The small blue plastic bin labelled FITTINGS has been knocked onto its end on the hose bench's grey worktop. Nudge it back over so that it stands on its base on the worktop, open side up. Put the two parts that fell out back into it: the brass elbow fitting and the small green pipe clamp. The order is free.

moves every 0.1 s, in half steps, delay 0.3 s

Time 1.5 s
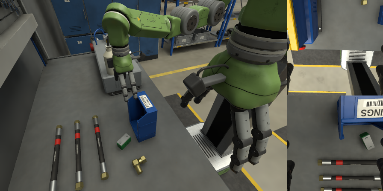C542 R478589366500600500537500407126t518426647i518574647m482574647r482426647e541538411 L531554290500600500466500594126t518574647i518426647m482426647r482574647e591518332

R503500506
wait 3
R502520504 L485510512t500497500i500504500m500504500r500496500
R504540504 L466520520500498500500t500491500i500509500m500509500r500491500
R513558507e500514500 L445532531498496502500t500488500i500512500m500512500r500488500e460526501
R521560512 L430540538498496502500t500489500i500511500m500511500r500489500
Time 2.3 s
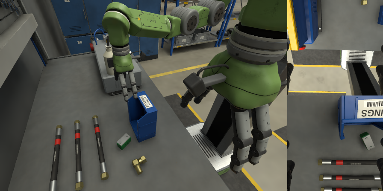C542 R478589367500600500537500407126t518426647i518574647m482574647r482426647e541538412 L531554290500600500466500594126t518574647i518426647m482426647r482574647e591518332

R538540518e532548518 L425554543498494502500t500492500i500511500m500511500r500489500e468520504
R551514522e521532512 L428560541498494504500t500494500i500511500m500511500r500489500e450542506
R555498526e541534523 L438572536498496504500t500495500i500511500m500511500r500489500e468538502
R555496526e520518512 L445580533498496504500t500495500i500504500m500504500r500496500e462556506
R553500524e515502508 L455588525498494504500t500493500i500504500m500504500r500496500e468564506
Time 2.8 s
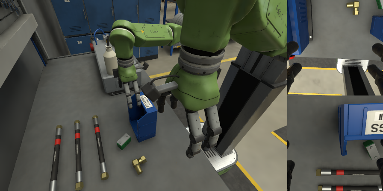C542 R483601368500600500537500407126t518426647i518574647m482574647r482426647e545546414 L516563297500600500463500593103t518560647i518441647m482441647r482559647e582523333

R551502522e535522520 L462596523498494504500t500492500i500503500m500503500r500497500e484538502
R547500521 L466598520498496504500t500495500i500515499m500515499r500485499
R545502519 L470600518498496504500t500502500i500501500m500501500r500499500
R540502517 L472600515499494506500t500499500i500499500m500499500r500501500
R536502516 L478600515499494506500i500495500m500495500r500505500
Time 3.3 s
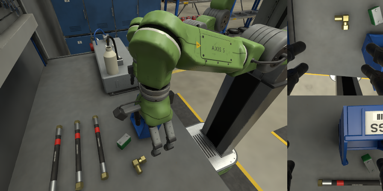C542 R496600374500600499537500407126t518426647i518574647m482574647r482426647e557554421 L502584305499600500458500591084t518550647i518451647m482451647r482549647e573535335

R523502511 L485602510498494504500
L493600507496496504500
L496580502496496504500
L500558502
L502530502
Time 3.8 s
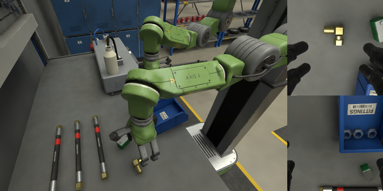C542 R505600377500600499537500407126t518426647i518574647m482574647r482426647e564558425 L495608308497600499454499589079t518548647i518453647m482453647r482547647e569543336

R502500502
L502498502
hold
hold
hold
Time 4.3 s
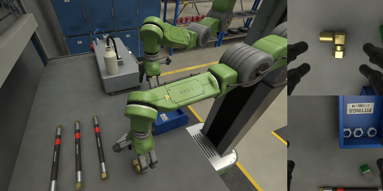C542 R506601377500600500537500407126t518426647i518574647m482574647r482426647e564558425 L494624309496600498452500588078t518547647i518453647m482453647r482547647e568548337

L502502502
R502504500 L504502504
hold
hold
hold
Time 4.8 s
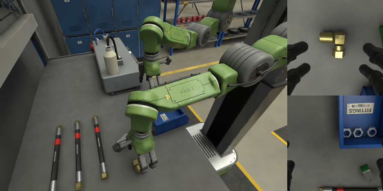C542 R506601377500600500537500407126t518426647i518574647m482574647r482426647e564558425 L494624309495600498452500588078t518547647i518453647m482453647r482547647e568548337

hold
R507518505497500506500 L502518500t500495500i500505500m500505500r500495500
R513538507495500513500 L502536498
R521562510492500521500 L502552498t500495500i500505500m500505500r500495500
R525578511489500527500 L502558500t500496500i500505500m500505500r500495500
R517594510490500521500 L502554502t500496500i500505500m500505500r500495500
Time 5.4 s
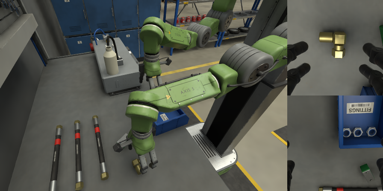C542 R506602377499600499537500407126t518426647i518574647m482574647r482426647e565559426 L494625309495600498452500588077t518546647i518454647m482454647r482546647e568548337

R504596504495500511500 L502542502t500496500i500505500m500505500r500495500
R487584495 L500524500t500495500i500505500m500505500r500495500
R475564491498500502500 Lt500495500i500505500m500505500r500495500
R466536488 Lt500495500i500505500m500505500r500495500
R462512486 Lt500495500i500499500m500505500r500495500
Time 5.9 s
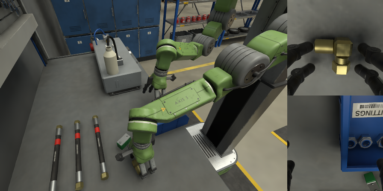C542 R509623379482598493537500407126t518426647i518574647m482574647r482426647e577575434 L494639308496600498452500588062t518539647i518461647m482461647r482539647e564547335

R462500484 L504498504t500495500i500498500m500505500r500495500
R469496490 Lt500499500i500498500m500505500r500495500
R490480497 Lm500505500r500495500
R511460505500500500500 Lm500505500r500499500
R515430506502500496500 Lm500505500
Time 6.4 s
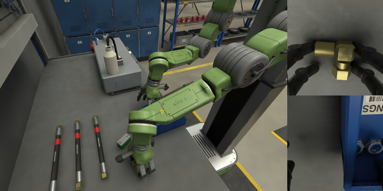C542 R501632375482598493538500407126t518426647i518574647m482574647r482426647e571575430 L494640308495600498452500588053t518532647i518464647m482468647r482532647e563546334

R509408507503500494500 Lm500505500r500501500
R498398516503500492500 Lm500505500
R490402531505500489500e469444494 Lm500505500
R482414554505500489500 Lm500505500e500500500
R475426575505500489500 Lm500505500
